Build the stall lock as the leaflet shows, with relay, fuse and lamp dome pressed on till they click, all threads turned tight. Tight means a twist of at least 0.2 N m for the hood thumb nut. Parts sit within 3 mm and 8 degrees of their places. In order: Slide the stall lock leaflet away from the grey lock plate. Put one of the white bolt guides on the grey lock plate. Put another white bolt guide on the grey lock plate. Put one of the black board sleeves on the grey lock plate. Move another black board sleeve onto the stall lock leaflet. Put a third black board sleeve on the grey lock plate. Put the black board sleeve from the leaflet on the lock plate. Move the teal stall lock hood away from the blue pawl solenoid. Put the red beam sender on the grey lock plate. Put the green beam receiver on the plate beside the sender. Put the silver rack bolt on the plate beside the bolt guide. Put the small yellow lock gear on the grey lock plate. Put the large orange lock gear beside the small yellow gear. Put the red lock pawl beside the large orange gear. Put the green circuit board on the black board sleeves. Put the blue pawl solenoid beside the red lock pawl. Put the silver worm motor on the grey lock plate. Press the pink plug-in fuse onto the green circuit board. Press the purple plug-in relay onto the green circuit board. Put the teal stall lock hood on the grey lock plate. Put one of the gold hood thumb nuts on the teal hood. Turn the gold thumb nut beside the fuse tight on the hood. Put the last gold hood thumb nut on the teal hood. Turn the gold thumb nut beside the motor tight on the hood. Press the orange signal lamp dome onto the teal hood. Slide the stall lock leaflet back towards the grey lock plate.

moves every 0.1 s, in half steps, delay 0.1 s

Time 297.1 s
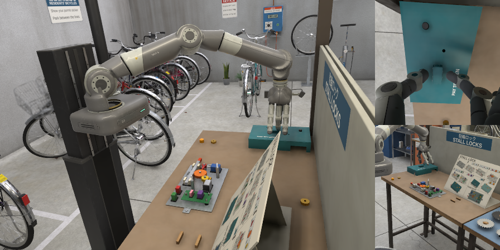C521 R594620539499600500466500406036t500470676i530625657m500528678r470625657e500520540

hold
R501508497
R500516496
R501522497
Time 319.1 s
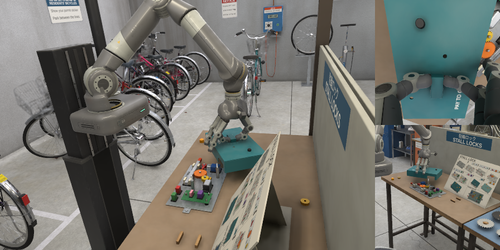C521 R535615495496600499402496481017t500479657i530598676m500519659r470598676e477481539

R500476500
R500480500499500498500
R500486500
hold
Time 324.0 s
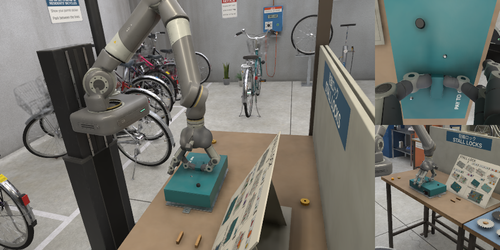C521 R498627466496600501406496534017t500479657i530598676m500519659r470598676e479479521

R500510500
R500506500
R500504500
hold
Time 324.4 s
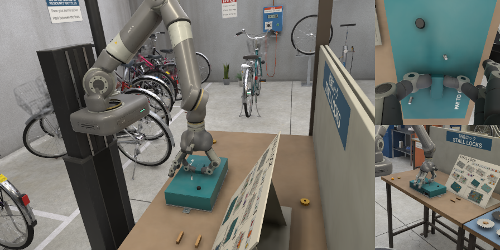C521 R498630466496600501406496534017t500479657i530598676m500519659r470598676e481481520

hold
R500500500t500511494i500500499m500480489r500500499
Rt500504498i500500499m500493497r500500499
Rt500499500i500501500m500500501r500501500
Rt500498500i500501500m500502500r500501500
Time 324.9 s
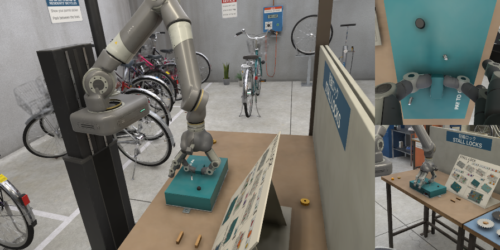C521 R498630466497600501406497534019t500478657i530597675m500520659r470598675e481481520

Rt500497500m500503500
Rt500496500m500503500
Rt500495500i500512493m500504500r500512493
Rt500497500i500516490r500516490
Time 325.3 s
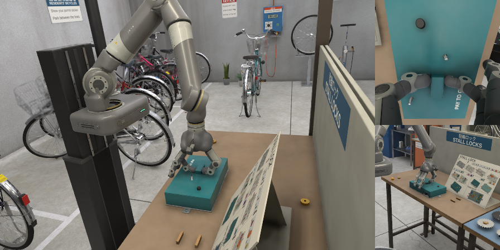C521 R498630466497600501406497534025t500475657i530598675m500523660r470599675e481481520

Rt500498501i500516490r500516490
Ri500513490r500513490
Ri500511491r500511491
R500498500i500505495r500505495
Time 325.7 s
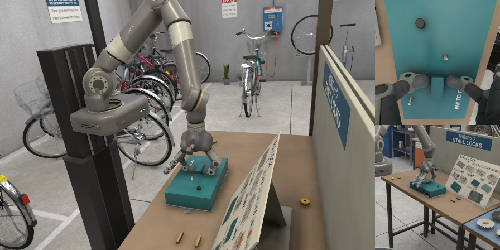C521 R498630466497600501406497534030t500472657i530617664m500526660r470617664e481481520

Ri500509492r500509492
R500492500
R499484498
R497474499
R498470501
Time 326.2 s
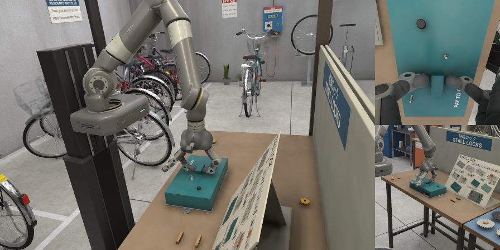C521 R498628466496600501406497534031t500472658i530622659m500526660r470623659e480480521

R500468500500500496500
R500470500498500494500
R499482498500500496500
R500494500
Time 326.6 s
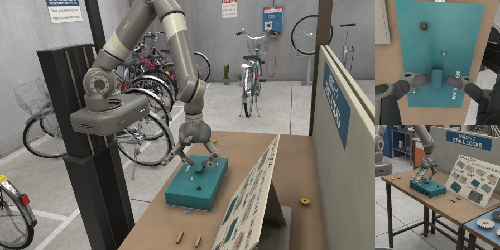C521 R498621466499600500406499534031t500472658i530623658m500526660r470623658e474475522

hold
hold
Rm500500501
Rt500493508m500508508
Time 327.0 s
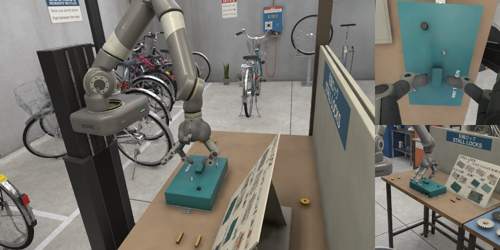C521 R498620466500600500406500534031t500472658i530623658m500526660r470623658e473474522

Rt500476517m500527518
Rt500453520m500550519
Rt500447512m500555510
hold
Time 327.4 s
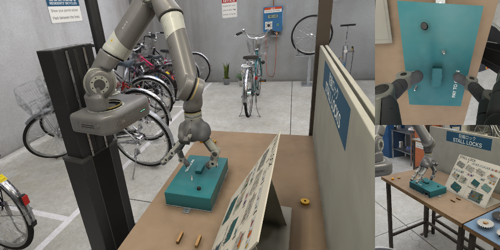C521 R498621466500600500406500534077t500451674i530623658m500552678r470623658e474474522

Rt500476497m500518497
Rt500489497
Rt500494498m500502499
R500498500t500501499i500502498m500497500r500501499
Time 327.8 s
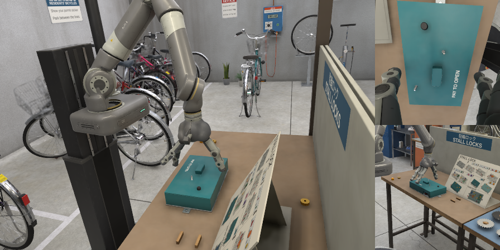C521 R498621466500600500406500534153t500410677i530623658m500589678r470623658e474474522

R501488502500498500500t500510500m500488500
R504478509500494500500t500511500
R516486535500480500500t500510499i500502498m500490499r500502498
R527500561500464500500t500508499m500490499
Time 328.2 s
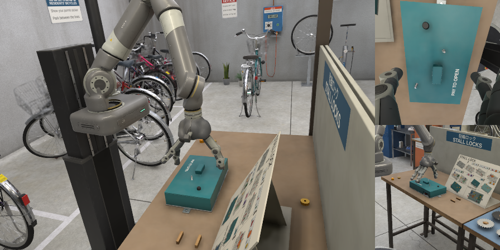C521 R499618467500600500405500532140t500417677i530622659m500580679r470622659e472472523

R534510578500456500500t500507499m500489499
R537514583500452500500t500506500m500488500
R538514585500450500500t500507500m500487500
R539514587500448500500t500507500m500487501
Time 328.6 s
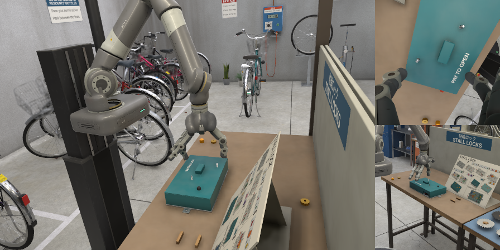C521 R505619482500600500400500501119t500425676i530622660m500567678r470622660e469471529

R538512588500450500500t500508499m500487500
R537512586502450499500t500508499m500488500
R537514586502450499500t500509500m500488500
R535514587502450499500t500509500m500488500
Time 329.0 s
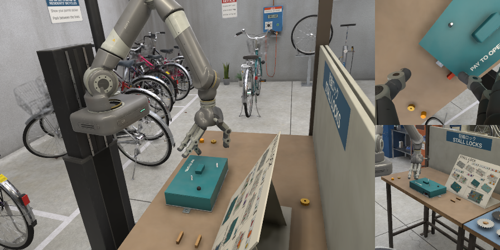C521 R514622502500600500407499463095t500434676i530622660m500552678r470622660e468473536

R530514588500450500500t500510500m500488500
R527512590500450500500t500510500m500488500
R517512589502450499500t500510500m500488500
R508514590502450499500t500511500m500495500
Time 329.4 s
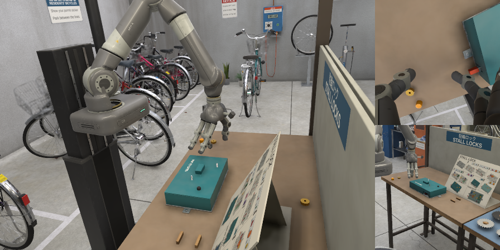C521 R521625521499600499429499430071t500444676i530622660m500538678r470622660e469475543

R499512591502452499500t500512500m500495500
R489512590502454499500t500512500
R486512581500460500500t500512500
R488512563500468500500t500512500
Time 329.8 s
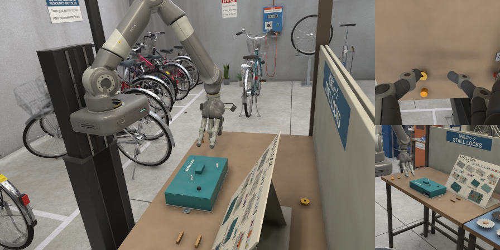C521 R521629541500600500459500409051t500456676i530622660m500530678r470622660e467477549

R493516540502480499500t500504499i500502498m500493498r500502498
R496520519502490499500t500514496i500499500m500477492r500499500
R499514506t500503499i500503497m500497499r500503497
Rt500513497i500502499m500487496r500502498
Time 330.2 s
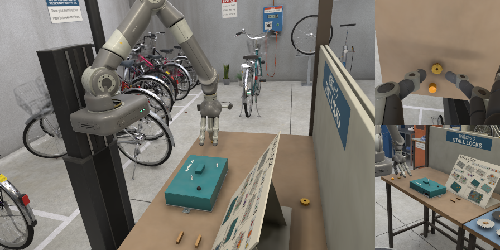C521 R519632551500600500476500403033t500466675i530620661m500522676r470620661e467479553

Rt500498502i500508493m500514504r500508493
Ri500505496r500505496
R499502498i500503497r500505496
R501508497r500502498
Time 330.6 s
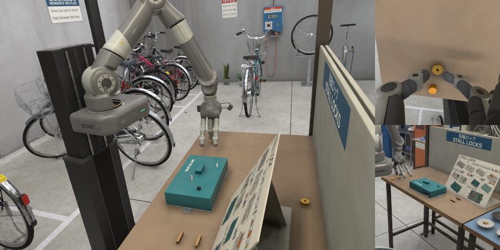C521 R519633551500600500476500403030t500471675i530624658m500524677r470623659e467479553

R501516497
R502520499
R500520500
R500518500r500503497
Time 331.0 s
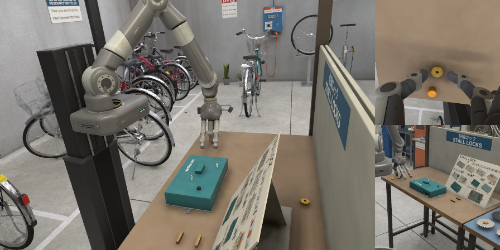C521 R519636551500600500476500403037t500469676i530625657m500529678r470623659e470481553

R500514500
R499508498
hold
hold
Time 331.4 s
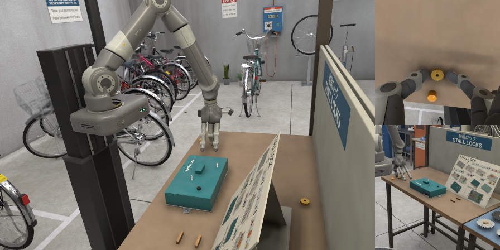C521 R519639551500600500476500403037t500469676i530625657m500529678r470622659e472482553

Rt500504500m500497500r500502498
R499500498m500496500
Rt500505500
Rt500505500m500496500r500503497
Rt500505500m500496500
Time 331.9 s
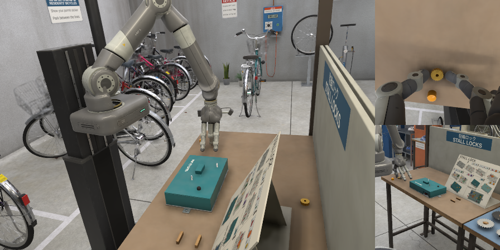C521 R519639551500600500476500403031t500472676i530625657m500526678r470621660e471482553

Rt500505500
R500500500t500505500m500496500
Rt500505500m500496500
Rt500501500m500499500
